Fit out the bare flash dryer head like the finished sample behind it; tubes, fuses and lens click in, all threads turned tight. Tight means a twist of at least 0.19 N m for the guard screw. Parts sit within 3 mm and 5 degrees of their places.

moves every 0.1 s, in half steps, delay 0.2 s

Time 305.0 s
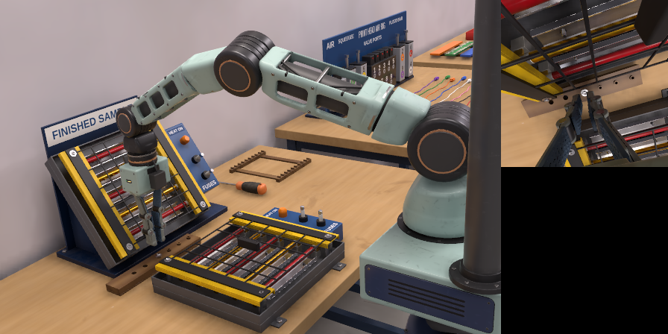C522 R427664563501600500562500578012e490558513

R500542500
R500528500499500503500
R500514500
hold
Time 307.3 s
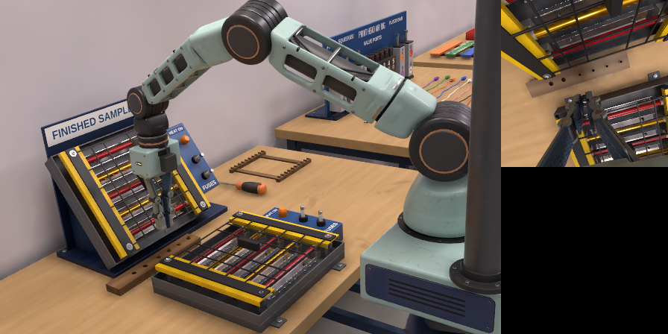C522 R436653558499600500563501578008e496542507

hold
B499500500
B491496500
B478489500
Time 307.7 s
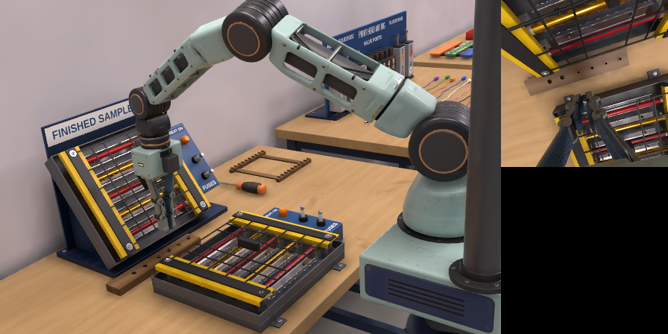C522 R436653558500600500563500578008e496542507

B465483500
B459481500
B463483499
B475488499
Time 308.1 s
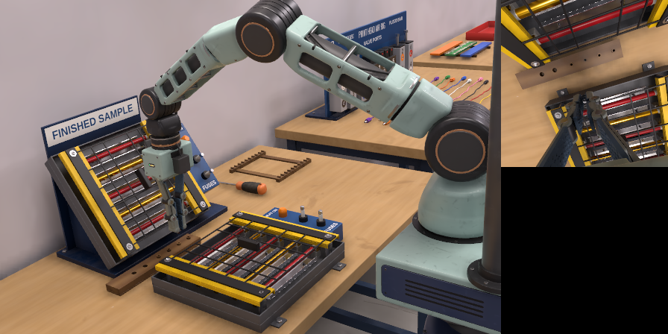C522 R448653555500600500563500578008e510542504

hold
hold
hold
hold
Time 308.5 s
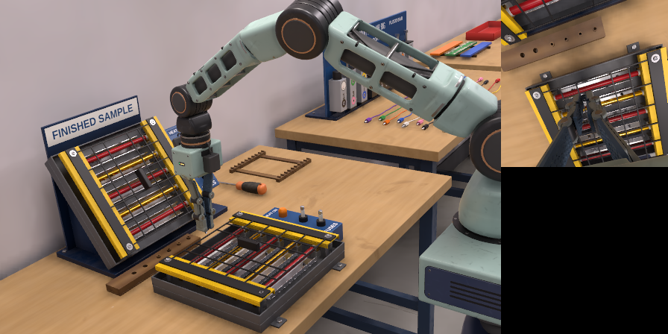C522 R458653553499600500563501578008e517542502

hold
hold
R501500497500498500500
R510496482500492500500
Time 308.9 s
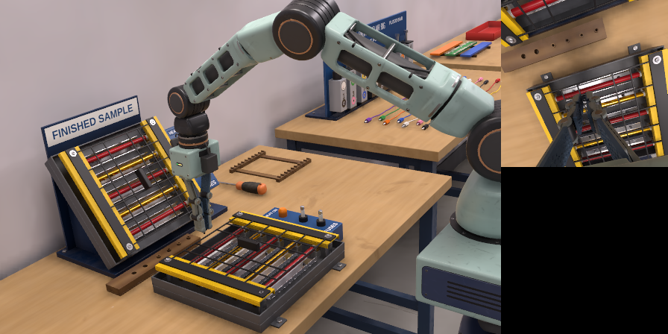C522 R457653554500600500563500578008e517542502

R519492462500482500500
R527492445500474500500
R535494434500466500500
R536496433500464500500
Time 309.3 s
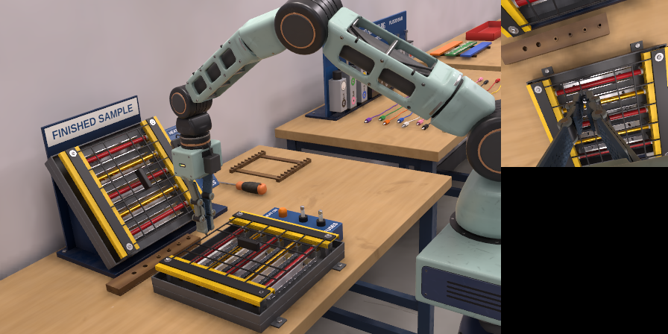C522 R460652548499600500555501583008e520536499

R534498437500464500500
R533500442499464498500
R532500445499464498500
R531502448499466498500
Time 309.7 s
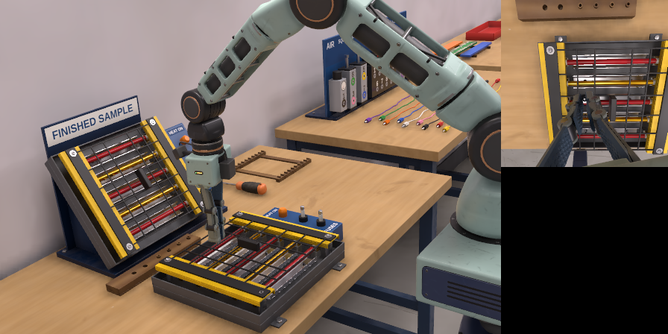C522 R468652534499600500531500595008e526526493

R532502450499464498500
R532502452500466500500
R532504450500464500500
R535506446499464498500
